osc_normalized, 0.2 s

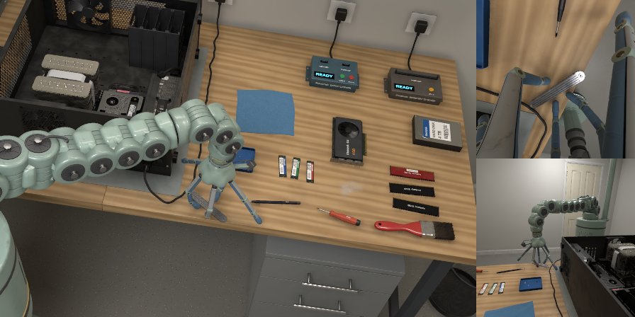R 640 -116 12, -8 2 -100, -98 -19 7, 44, tips 0 -27 190, 139 -45 165, 17 23 191, -17 23 191, -139 -45 165. Camera -50 -851 1504, 45 43 -78, 77 -62 10

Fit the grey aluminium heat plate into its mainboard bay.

[0.000, 0.000, 0.000, 0.000, 0.000, 0.000, 0.50, 0.000, -0.006, 0.008, 0.000, 0.000, 0.000, 0.000, 0.000, 0.000, 0.000, 0.000, 0.000, 0.000, 0.000, 0.000]
